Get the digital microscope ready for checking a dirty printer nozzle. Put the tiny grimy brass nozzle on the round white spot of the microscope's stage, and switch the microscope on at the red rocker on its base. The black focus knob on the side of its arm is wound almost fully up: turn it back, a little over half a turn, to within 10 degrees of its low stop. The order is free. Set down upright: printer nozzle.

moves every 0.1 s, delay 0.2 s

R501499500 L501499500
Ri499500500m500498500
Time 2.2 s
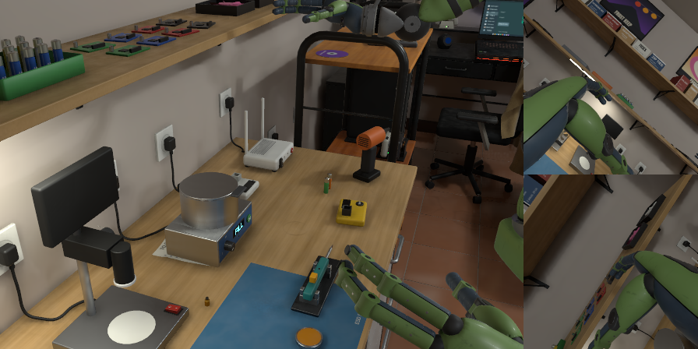C527 R513544524408501462462497592118t515472641i523610644m506610644e654501502 L532579350466501594587539531118t515527641i523390644m506390644e644531312

Ri497500500m499475497
Ri495500500m498442479
Ri494500500m500433451
Ri495500500m502455450
Rm502483463
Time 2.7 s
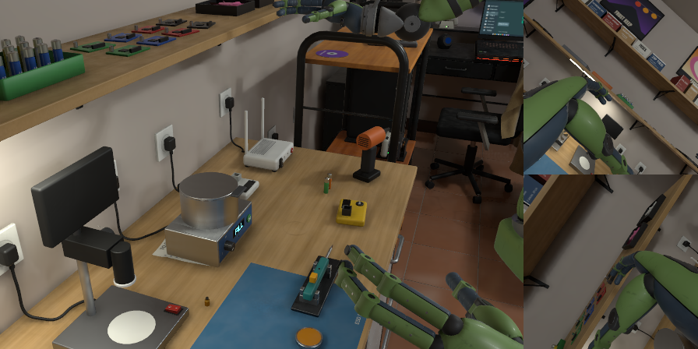C527 R513544524408501462462497592100t515472641i519610644m504564631e654501502 L532579350466501594587539531118t515527641i523390644m506390644e644531312

hold
Rm500499492
Rt500501500i500499500
R498504497498500499500t500506502i500494500
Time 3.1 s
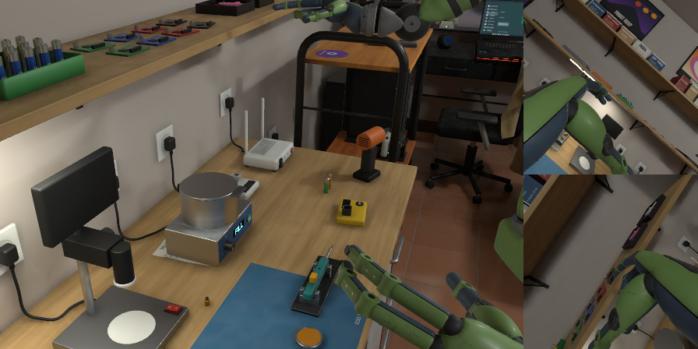C527 R513544524408501462462497592085t515472641i515610644m506534583e654501502 L532579350466501594587539531118t515527641i523390644m506390644e644531312

R491512492494499496500t500511502i500488500
R482523484490498492500t500511504i500488500
R474532478486498489500t500512501i500488500
R470537474484497487500t500509499i500488500
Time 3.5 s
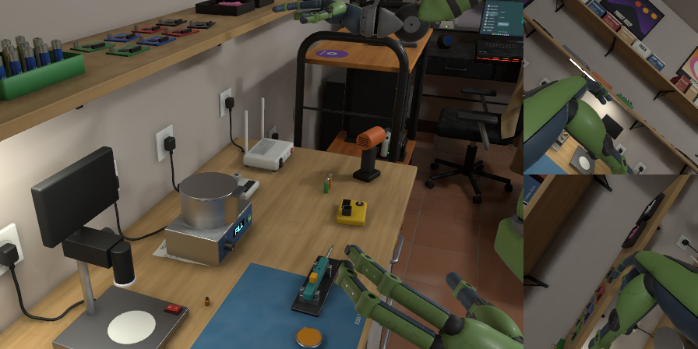C527 R511546523408502462462501592071t515481643i515601644m506534581e652501503 L532579350466501594587539531118t515527641i523390644m506390644e644531312

R469540473482497486500t500505498i500488500
R468540472482497486500t500505500i500488500
R468541472482497486500t500506501i500489500
R467541472482497486500i500495500
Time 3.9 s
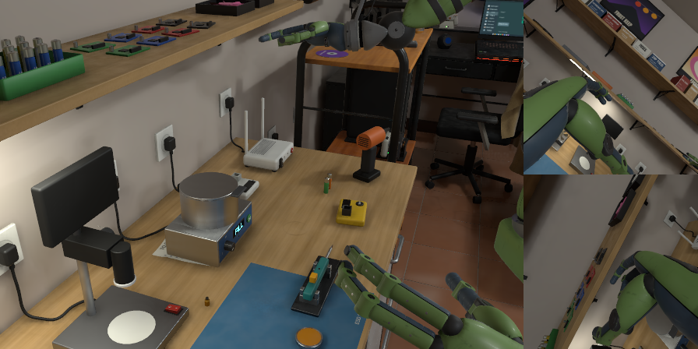C527 R501559514410508457460524588054t515491644i515585644m506534581e640502507 L532579350466501594587539531118t515527641i523390644m506390644e644531312

R468541473482497486500t500507499i500497500
R468540472482497486500t500507501
R468540472482498485500
R467541472482498485500t500505501i500499500
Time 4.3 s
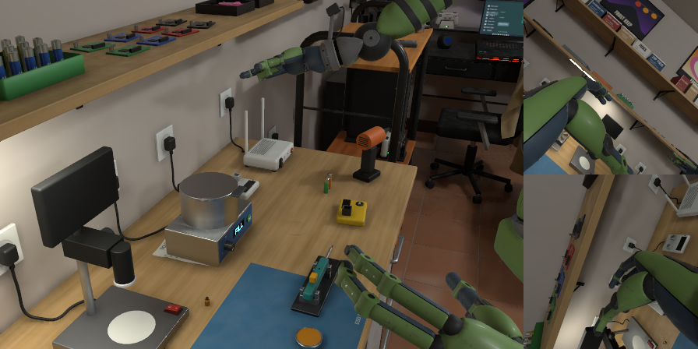C527 R489574504413512452463549579043t515497644i515578644m506534581e625505512 L532579350466501594587539531118t515527641i523390644m506390644e644531312

R467541473482497486500t500504500
R467542473482497486500t499502500i500496499
R468541473482497486500t499503500m500500497
R468541472482497486500i500499500m500499500
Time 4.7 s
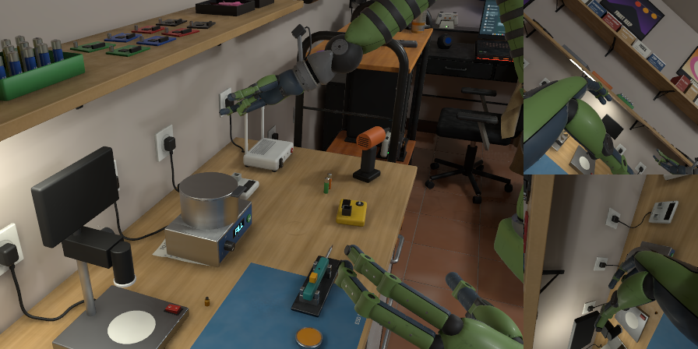C527 R478588494417516446471570565037t516503645i515576644m506534581e609511515 L532579350466501594587539531118t515527641i523390644m506390644e644531312

R468541472482497486500i500503501
R468542473482497486500
R467542472482497486500
R467542473482497486500
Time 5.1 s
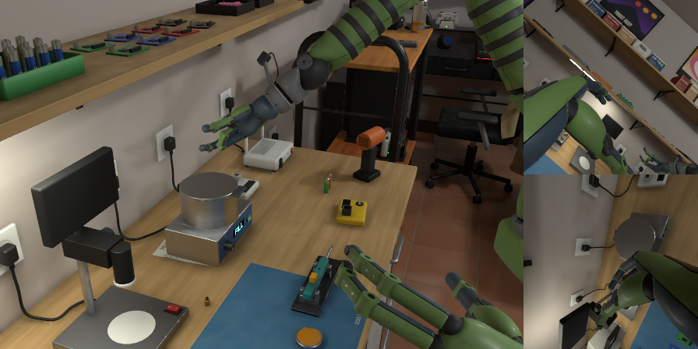C527 R465605483423517439484588545035t515505646i515576644m506534580e591520515 L532579350466501594587539531118t515527641i523390644m506390644e644531312

R467542473483497486500
R468541473483497486500
R468541472483497486500
R466538471482498486500
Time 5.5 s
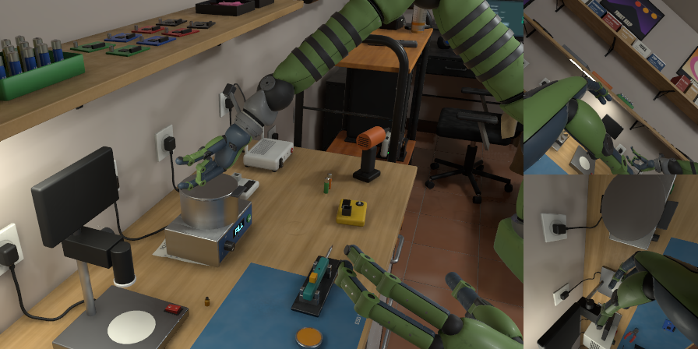C527 R453619473428517433499597525035t515505646i515577644m506534580e575532512 L532579350466501594587539531118t515527641i523390644m506390644e644531312

R462534471482498486500
R459526472482498487500
R456517473483497488500
R459509476485498489500
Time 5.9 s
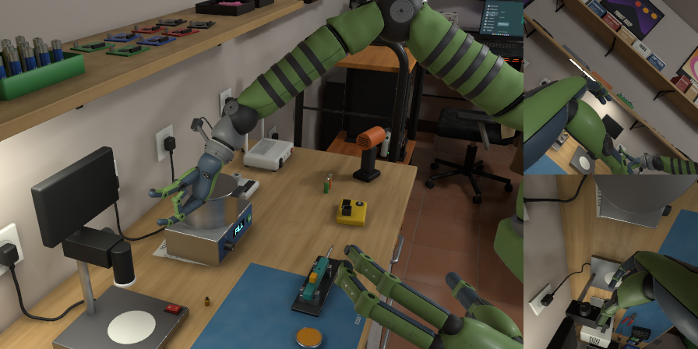C527 R441631463432514428515599505035t515505646i515577644m506534580e559550507 L532579350466501594587539531118t515527641i523390644m506390644e644531312

R465504481488498491500
R477501486492499494500 L502499500
hold
R497498498
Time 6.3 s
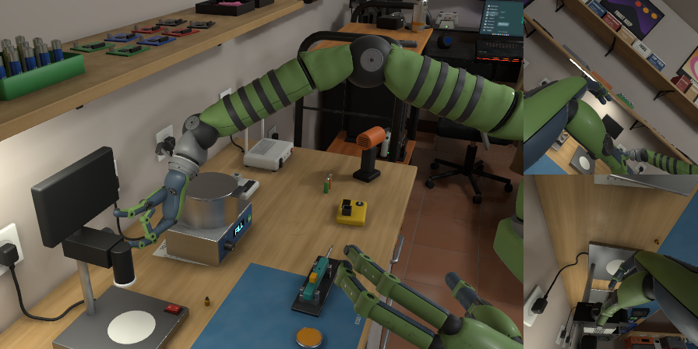C527 R429634456436510424526596491035t515505646i515577644m506534580e549570499 L532579350466501594587539531118t515527641i523390644m506390644e644531312

hold
hold
hold
hold
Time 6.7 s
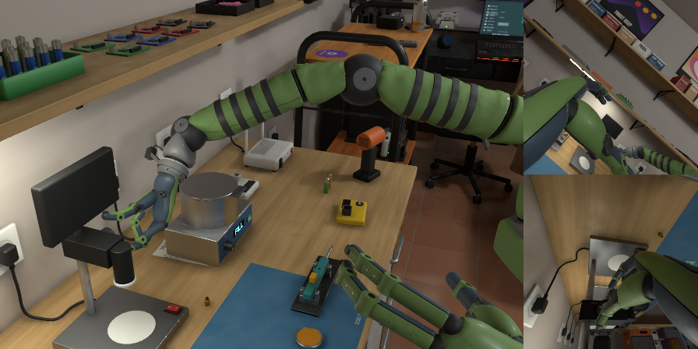C527 R427634455436510424527596489035t515505646i515577644m506534580e548572498 L532579350466501594587539531118t515527641i523390644m506390644e644531312

hold
R502497500
hold
hold
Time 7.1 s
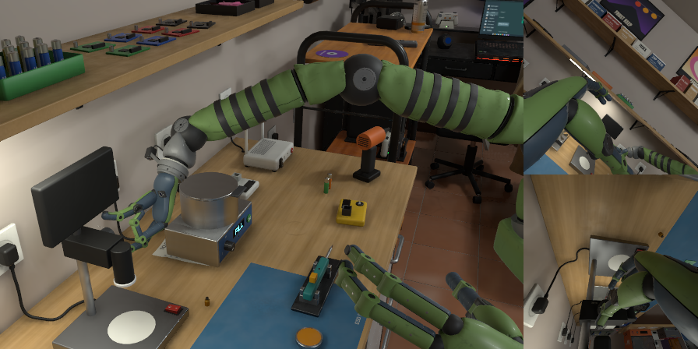C527 R427634455436510424527596489035t515505646i515577644m506534580e548572499 L532579350466501594587539531118t515527641i523390644m506390644e644531312

hold
hold
R499496493t500505501i500495500
R496494488
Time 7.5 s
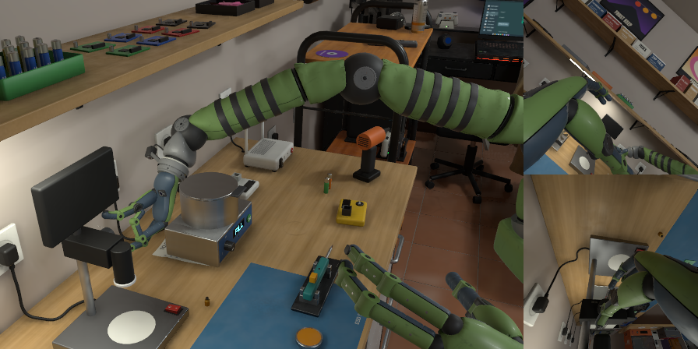C527 R427634455436510424527596489035t515505646i515577644m506534580e548572499 L532579350466501594587539531118t515527641i523390644m506390644e644531312

R495493485i500495500
R495494489t499504500i500495500
R498496493i500495500
Rt499504500i500495500
